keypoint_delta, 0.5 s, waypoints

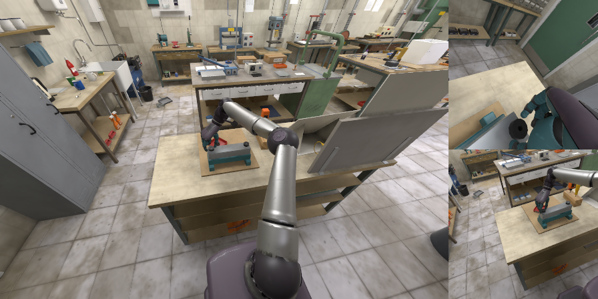R -72 558 594, 0 100 1, -80 1 -60, 24, tips 15 20 124, 15 74 125, 6 43 74, -10 40 66, -21 39 60. Base. Camera 709, 0 69 72, 100 0 0

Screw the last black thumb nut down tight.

R501503500491500498509499496t500502500i500491500m500500500r500500500l500500500 B500500500
